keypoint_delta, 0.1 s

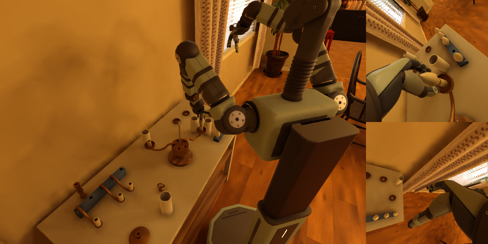R 267 311 1085, 0 100 0, -25 0 97, 81, tips 13 -11 103, 20 89 104, 5 90 105, -9 34 55. L 96 676 909, 0 100 -2, -27 -2 -96, 39, tips 13 -13 105, 20 -65 105, 5 -65 105, -8 -34 55. Base. Camera 1642, -1 60 80, 100 2 0

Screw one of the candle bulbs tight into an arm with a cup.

R502500501t500500500i500500500m500500500r500500501 L501499502519501503479500498t500501500i500499500m500500500r500500500 B500500500
